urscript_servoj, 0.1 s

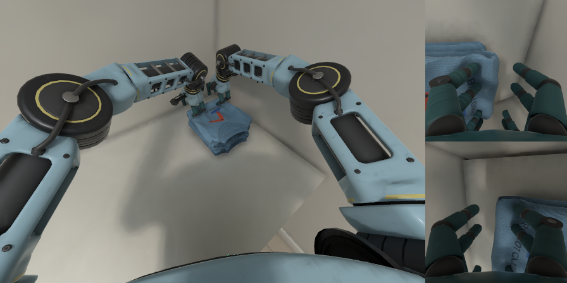R joints 103 9 -121 40 -66 58 -2, 719 -130 888, 41 9 -91, -78 -48 -40, 49, tips 18 -33 131, 19 33 131, -19 33 131, -19 -33 131. L joints 107 -9 -125 45 -73 65 82, 655 -9 888, 41 8 -91, 78 48 40, 50, tips 19 33 131, 19 -33 131, -19 -33 131, -19 33 131. Torso joints 582. Base. Camera 131 -13 1277, 63 -10 -77, -16 -99 0
servoj([1.7949, 0.1649, -2.1064, 0.7013, -1.1543, 1.0111, -0.0415]) # right
rq_move(142) # right
set_thumb([0.018, -0.033, 0.131]) # right
set_index([0.019, 0.033, 0.131]) # right
set_middle([-0.019, 0.033, 0.131]) # right
set_ring([-0.019, -0.033, 0.131]) # right
servoj([1.8733, -0.1606, -2.1752, 0.7821, -1.2795, 1.1362, 1.4256]) # left
rq_move(141) # left
set_thumb([0.019, 0.033, 0.131]) # left
set_index([0.019, -0.033, 0.131]) # left
set_middle([-0.019, -0.033, 0.131]) # left
set_ring([-0.019, 0.033, 0.131]) # left
set_torso([0.582])
set_base([0.000, 0.000, 0.0000])

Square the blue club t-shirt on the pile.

servoj([1.7985, 0.1662, -2.1057, 0.7022, -1.1538, 1.0141, -0.0417]) # right
servoj([1.8773, -0.1590, -2.1732, 0.7835, -1.2779, 1.1392, 1.4241]) # left
rq_move(140) # left
